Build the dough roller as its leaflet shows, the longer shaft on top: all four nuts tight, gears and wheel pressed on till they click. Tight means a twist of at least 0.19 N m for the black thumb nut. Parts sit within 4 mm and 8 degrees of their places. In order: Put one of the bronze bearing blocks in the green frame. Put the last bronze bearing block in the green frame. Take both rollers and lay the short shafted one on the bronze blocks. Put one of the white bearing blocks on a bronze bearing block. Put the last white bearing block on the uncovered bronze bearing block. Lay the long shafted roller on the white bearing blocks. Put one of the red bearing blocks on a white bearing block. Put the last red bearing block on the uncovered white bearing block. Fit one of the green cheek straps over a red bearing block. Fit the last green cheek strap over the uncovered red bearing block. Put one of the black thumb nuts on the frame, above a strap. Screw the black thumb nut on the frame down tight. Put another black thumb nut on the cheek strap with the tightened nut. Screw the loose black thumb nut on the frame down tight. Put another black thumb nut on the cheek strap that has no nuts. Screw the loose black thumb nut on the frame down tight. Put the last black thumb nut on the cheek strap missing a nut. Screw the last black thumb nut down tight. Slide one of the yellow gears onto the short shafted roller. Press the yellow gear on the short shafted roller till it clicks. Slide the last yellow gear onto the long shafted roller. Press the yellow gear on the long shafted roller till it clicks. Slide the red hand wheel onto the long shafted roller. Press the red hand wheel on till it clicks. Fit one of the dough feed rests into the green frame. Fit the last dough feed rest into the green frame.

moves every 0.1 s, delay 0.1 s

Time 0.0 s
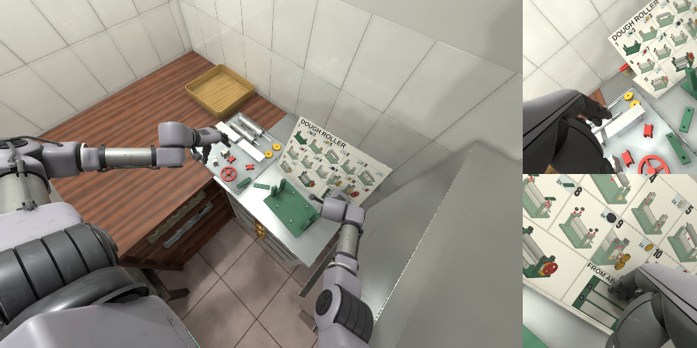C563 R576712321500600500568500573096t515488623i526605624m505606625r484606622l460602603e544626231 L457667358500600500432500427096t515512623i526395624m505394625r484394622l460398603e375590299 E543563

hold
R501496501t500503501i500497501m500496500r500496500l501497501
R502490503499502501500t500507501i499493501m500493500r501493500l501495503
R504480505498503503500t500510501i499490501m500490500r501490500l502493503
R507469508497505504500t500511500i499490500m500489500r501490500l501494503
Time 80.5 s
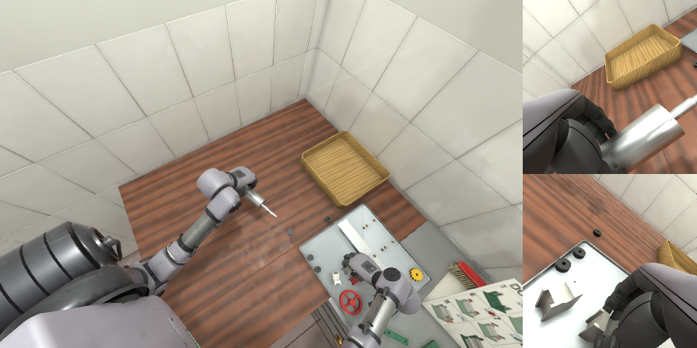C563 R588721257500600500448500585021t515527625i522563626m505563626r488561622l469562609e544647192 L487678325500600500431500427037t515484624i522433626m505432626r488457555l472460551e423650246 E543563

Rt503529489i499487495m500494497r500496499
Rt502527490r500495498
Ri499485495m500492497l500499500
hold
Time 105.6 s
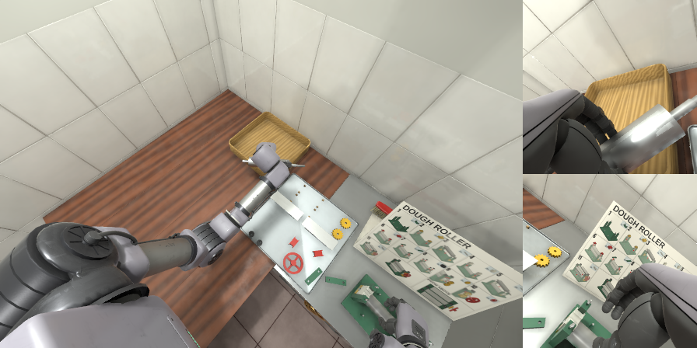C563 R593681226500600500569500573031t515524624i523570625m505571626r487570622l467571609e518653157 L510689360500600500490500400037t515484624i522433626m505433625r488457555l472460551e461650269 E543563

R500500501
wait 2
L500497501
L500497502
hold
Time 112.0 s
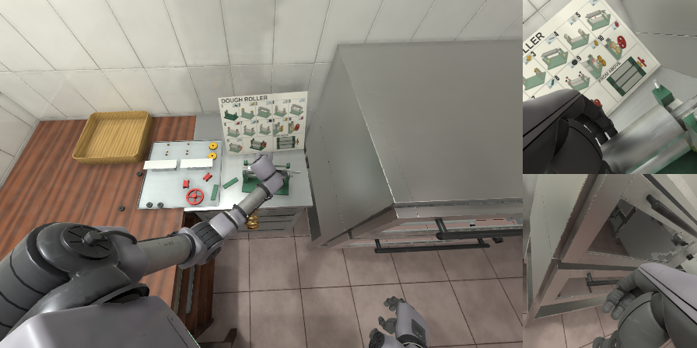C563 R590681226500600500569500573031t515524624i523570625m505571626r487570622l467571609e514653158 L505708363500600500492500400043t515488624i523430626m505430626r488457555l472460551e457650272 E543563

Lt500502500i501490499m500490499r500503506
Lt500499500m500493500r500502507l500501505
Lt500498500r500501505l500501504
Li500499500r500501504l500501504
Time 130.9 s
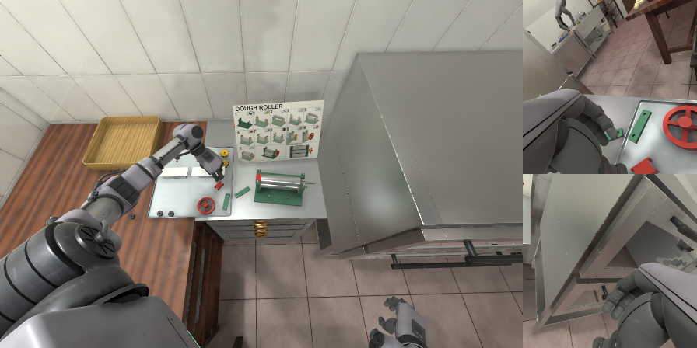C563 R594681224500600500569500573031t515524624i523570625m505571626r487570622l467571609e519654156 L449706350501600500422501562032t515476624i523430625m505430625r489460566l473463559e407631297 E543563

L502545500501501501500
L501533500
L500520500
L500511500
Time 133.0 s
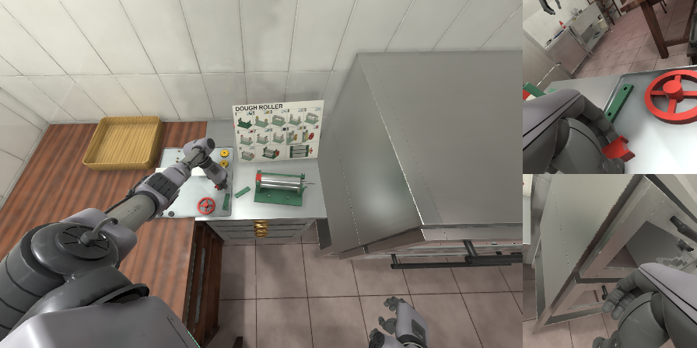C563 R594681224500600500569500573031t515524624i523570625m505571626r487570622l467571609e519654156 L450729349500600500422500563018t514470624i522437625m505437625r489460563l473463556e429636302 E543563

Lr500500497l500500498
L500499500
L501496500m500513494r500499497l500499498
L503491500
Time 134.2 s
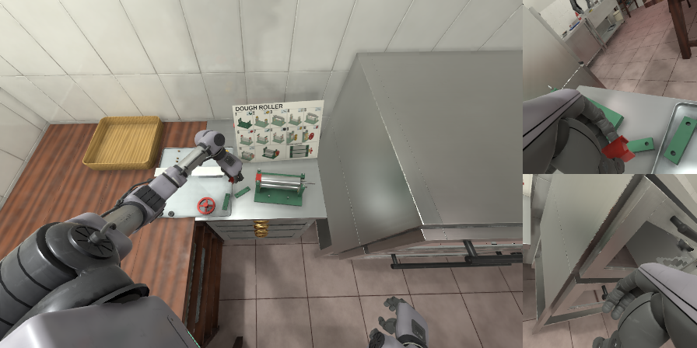C563 R594681224500600500569500573031t515524624i523570625m505571626r487570622l467571609e519654156 L470708348500600500415500553018t514470624i522437625m505437625r488458556l472460551e420639293 E543563

L548471498500492499500
L551478498500491499500
L555487497500491500500
L557494496500491500500
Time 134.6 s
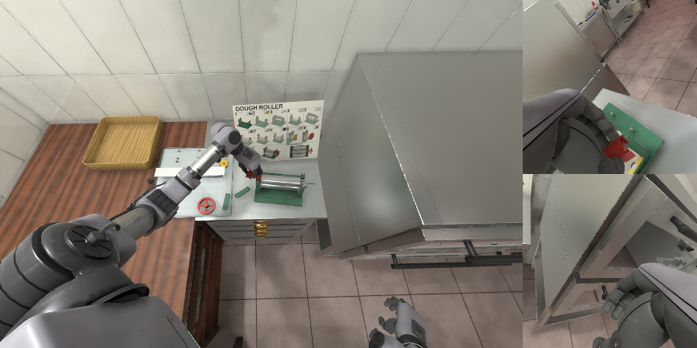C563 R594681224500600500569500573031t515524624i523570625m505571626r487570622l467571609e519654156 L493693347500600500409500541018t514470624i522437625m505437625r488457556l472460551e430643292 E543563

L559498497500490500500
L559500497500490500500
L559500497500490500500
L557500496501490500500
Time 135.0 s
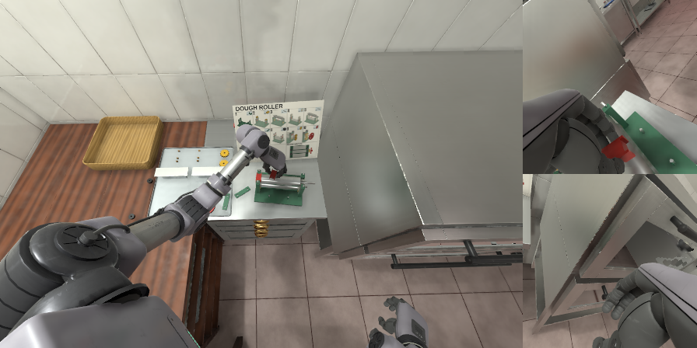C563 R594681224500600500569500573031t515524624i523570625m505571626r487570622l467571609e519654156 L519691346500600500404500527018t514470624i522437625m505437625r488457556l472460551e454645288 E543563

L556500496501490500500
L551500497501492499500
L537500499501494499500
L524500499500496500500
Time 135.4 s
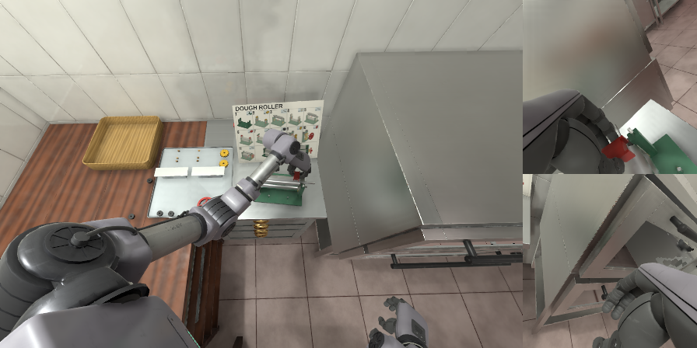C563 R595681224500600500569500573031t515524624i523570625m505571626r487570622l467571609e519654156 L542691344500600500401500514018t514470624i522437625m505437625r488457556l472460551e473640285 E543563

L512500499500498500500
hold
hold
hold
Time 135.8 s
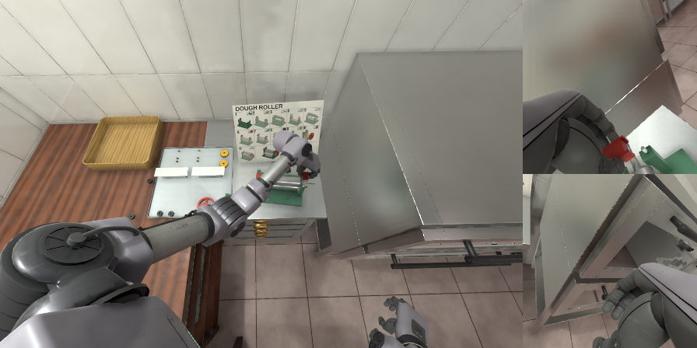C563 R594681224500600500569500573031t515524624i523570625m505571626r487570622l467571609e519654156 L549691344500600500400500510018t514470624i522437625m505437625r488457556l472460551e479638284 E543563

L500505500t505472489
L499512499500499499500
L499517499
L499520499
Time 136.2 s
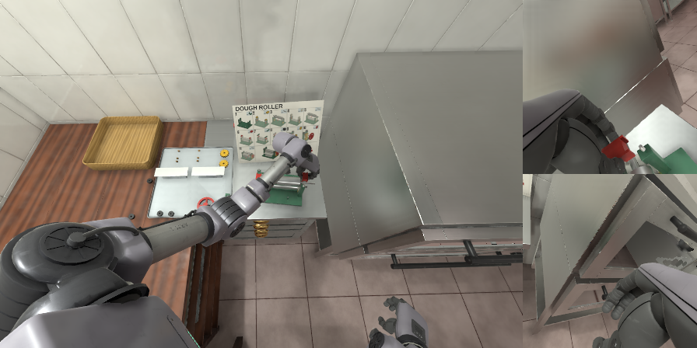C563 R595681224500600500569500573031t515524624i523570625m505571626r487570622l467571609e519654156 L549694344501600500400501509018t515470624i522437625m505437625r488457556l472460551e478638284 E543563

L500516500501500499500
L500511500
L500507500
L500503500
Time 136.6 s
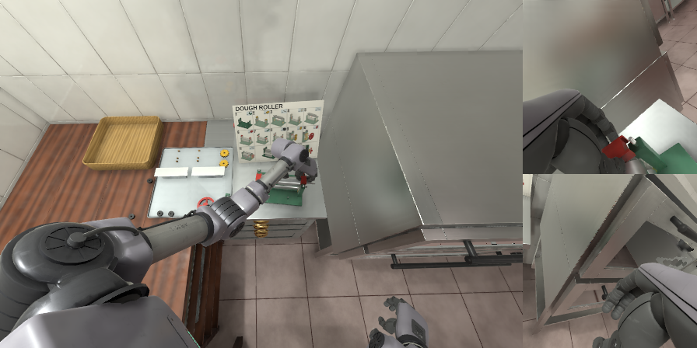C563 R594681224500600500569500573031t515524624i523570625m505571626r487570622l467571609e519654156 L549701343501600500400501509018t515470624i522437625m505437625r488457556l472460551e478638284 E543563

hold
hold
Rt500499501i500502501m500499499
Rt500491502i501511503m500490493r500495498l500499500
Rt500479502i502523502m500478477r502479485l503486495
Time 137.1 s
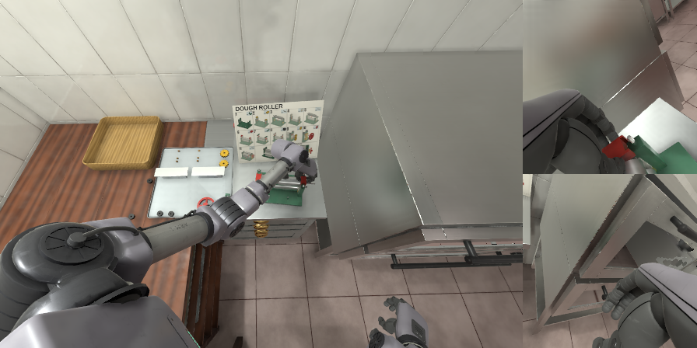C563 R595681224500600500569500573032t515523625i523571626m505570625r487570621l467571609e519654156 L549701343502600501400501509018t516470624i522437625m505437625r488457556l472460551e478638284 E543563

Rt500470499i503529499m500477463r502469463l506469480
Rt500472497i502524497m500484459r501476454l506468462
Rm500494475r500491462l503482460
Rm500499486r500500480l500496473
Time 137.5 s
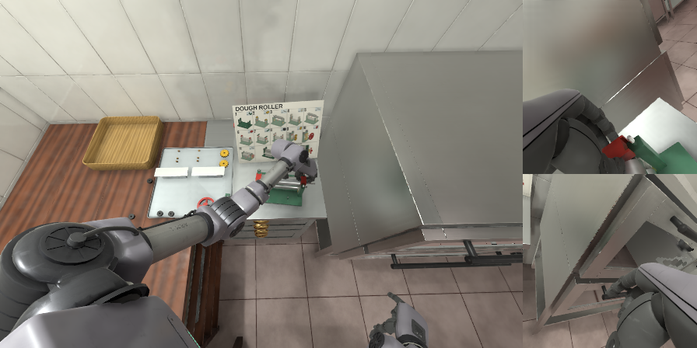C563 R595681224500600500569500573066t515492624i526602625m505544583r489539579l473537581e519654156 L549701343502600501400501509018t516470624i522437625m505437625r488457556l472460551e478638284 E543563

Rl499501487
Rr500500497l500501494
hold
hold
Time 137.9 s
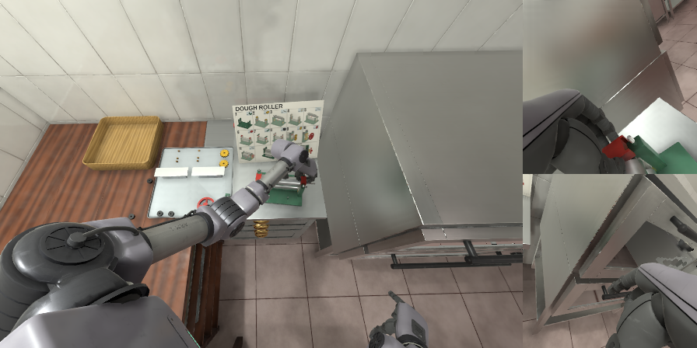C563 R595681224500600500569500573072t515488623i526605625m505544575r489540567l473538560e519654156 L549701343501600501400501509018t516470624i522437625m505437625r488457556l472460551e478638284 E543563

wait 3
Lt503473489
R501503500500502500500t500507502i499495501 Lt501484495i499509497m500507497
R504509500500505500500t500508502 Lt500499500i500501500m500501500
R508515500500509500500t500516503i499487503m500500498r500501498l500500499 Lt500501500i500499500m500499500
R511521499500514500500t500502500i500498500m500499500r500501500l500499500
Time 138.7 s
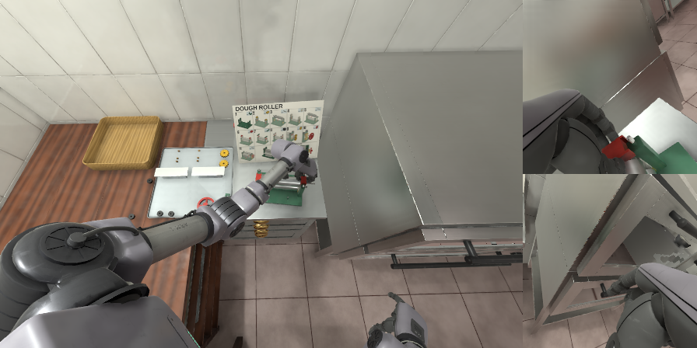C563 R596684224500600500572500569063t515494625i525600626m505544575r489540566l473538559e519654157 L549701343502600501400501509020t515471624i522436626m505436625r488457556l472460551e478638284 E543563

R511523499500515500500t500505501i500493501m500500499 L499499500t500501500i500500499m500500499
R509519500500513499500t500495499i501505499m500500501r500500501l500500501 L499493500i500499500m500499500
R507513500500509499500i500503499 L495485498500497500500t501504500i500496500m500496500
Rt500496499 L485478495500493500500t501506500i501494500m500493500r500502504l500501504
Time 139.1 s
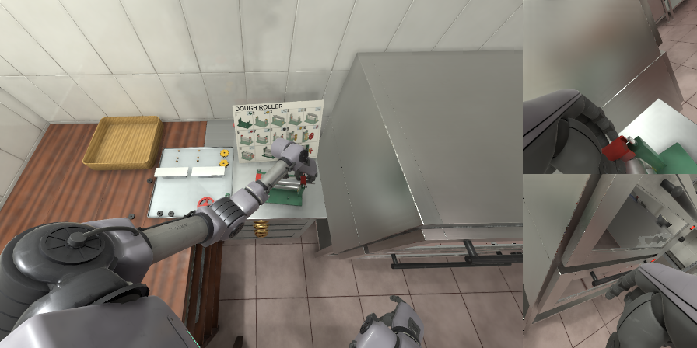C563 R600692224500600500585500553057t515498625i525596627m505544574r489541566l473537560e517654160 L548699343501600501400501509023t515472624i522435626m505435625r488457556l472460551e478638284 E543563

L470478489499487500500t500505500m500495500r500503506l501502505
L456482486499481500500t499502500i500498500m500498500r500503507l501502506
L447485483499477500500r500501506l500501504
L442488481499475501500l500500503
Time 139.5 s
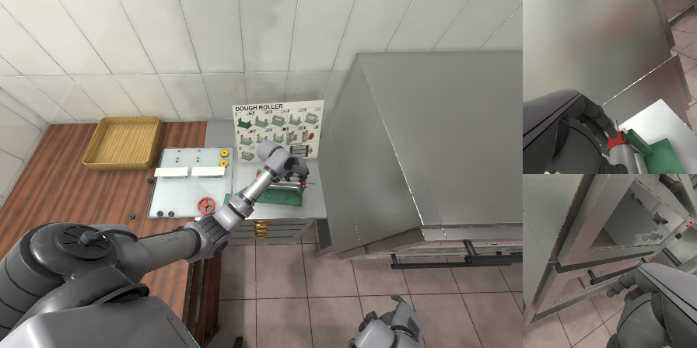C563 R601693224500600500585500552061t515495624i525598626m505544574r489541566l473538560e517654161 L534690338501600500401501486033t515477624i523430625m505429625r489461563l473462556e466647274 E543563

L440489481500474501500t500499500l500500502
L440489480500474501500r500500501
L441489481499475501500
L445489482499476500500
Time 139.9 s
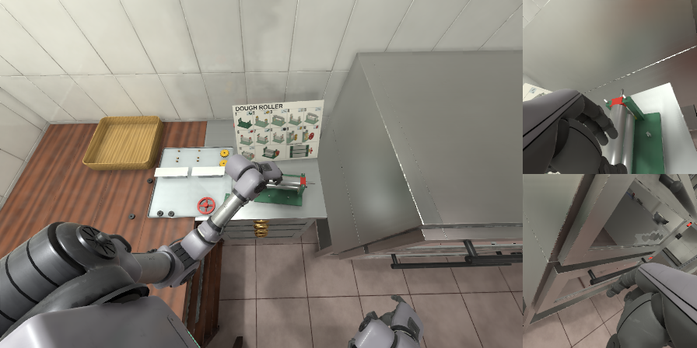C563 R601693224500600500585500552061t515494624i525598626m505544574r489541566l473538560e517654161 L509685330501600500413501451032t515476624i523430626m505430625r489460565l473462559e445655256 E543563

L451490484500478501500
L466494489500485501500
L480496494500491500500
L490498498500496500500
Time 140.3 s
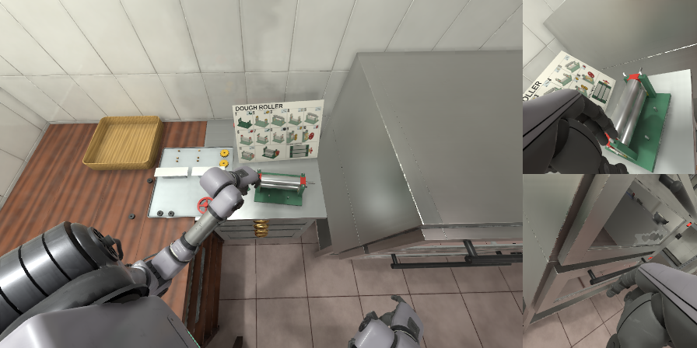C563 R601693224500600500585500552061t515494624i525598626m505544574r489541566l473538560e517654161 L490682324500600500430500429032t515476624i523430626m505430625r489460566l473462559e427654245 E543563

hold
hold
hold
B500502502
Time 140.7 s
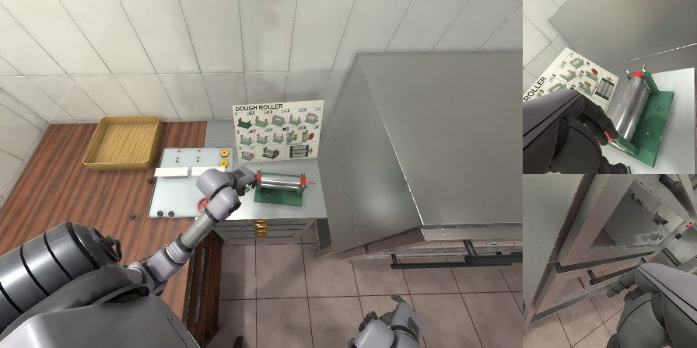C563 R601693224500600500585500552061t515494624i525598626m505544574r489541566l473538560e517654161 L489681324500600500431500427032t515476624i523430626m505430625r489460566l473462559e425653244 E543563

B499508509
B498517520
B496527532
L499500501 B495536544
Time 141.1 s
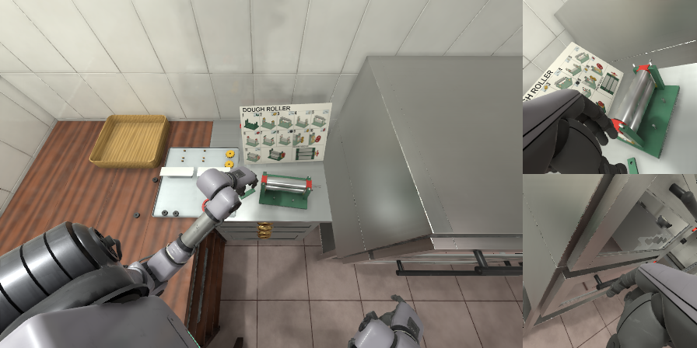C563 R596694228500600500585500553061t515494624i525598626m505544574r489541566l473538560e513655163 L483682327500600500432500427032t515476624i523430626m505430625r489460566l473462559e421655247 E543563

B493544553
B492551561
B491557567
B490560572
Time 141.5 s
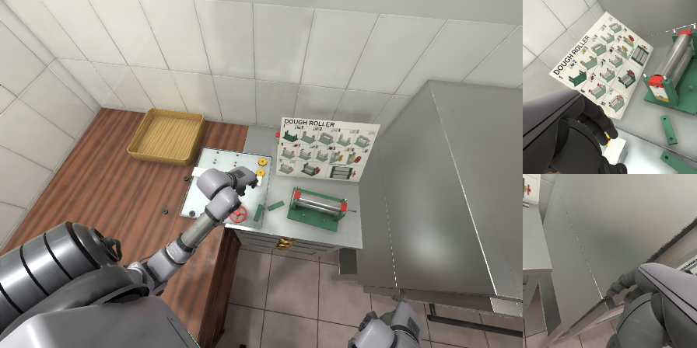C563 R596692232500600500585500553061t515494624i525598626m505544574r489541566l473538560e515653165 L483680330500600500432500426032t515476624i523430626m505430625r489460566l473462559e423652249 E543563

B489564577
B488565579
B488565578
B489563576
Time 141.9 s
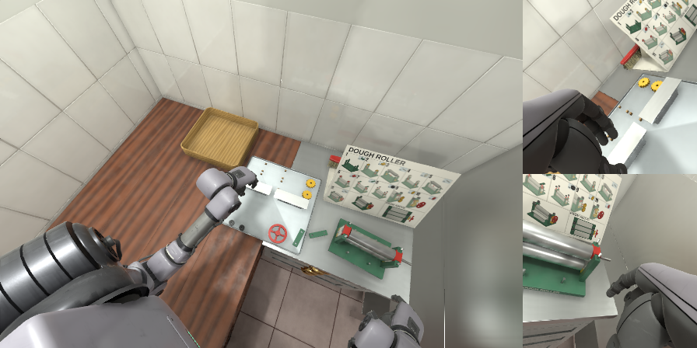C563 R597694234500600500584500555061t515494624i525598626m505544574r489541566l473538560e517655165 L482682330501600500434501425032t515476624i523430626m505430625r489460566l473462559e425654247 E543563

B490560572
R501500499 B490557568
B491552562
B493545554
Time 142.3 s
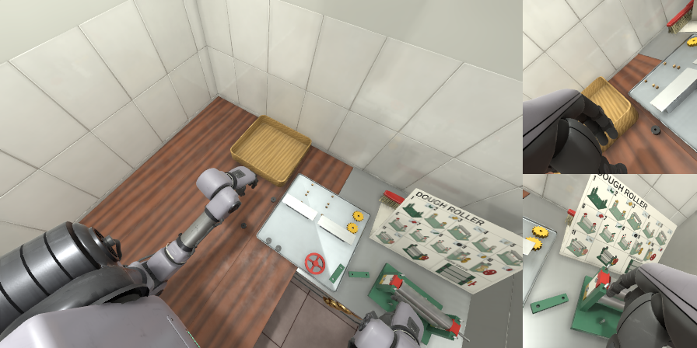C563 R600694232500600500584500554061t515494624i525598626m505544574r489541566l473538560e520655164 L487682329501600500433501426032t515476624i523430626m505430625r489460566l473462559e427654247 E543563

B494536544
B496528535
B498519523
B499509511
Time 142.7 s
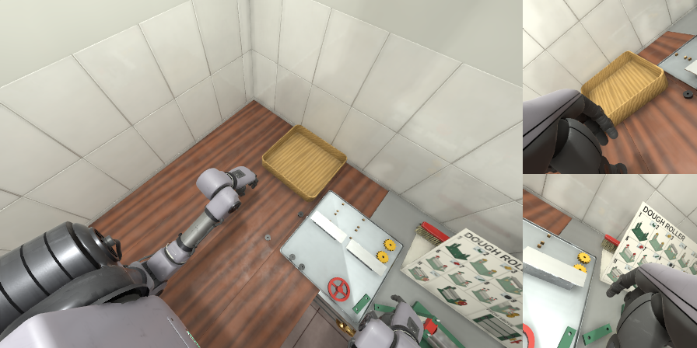C562 R597694230500600500585500553061t515494624i525598626m505544574r489541566l473538560e515655165 L484682328500600500432500427032t515476624i523430626m505430625r489460566l473462559e422654248 E543563

hold
hold
hold
hold
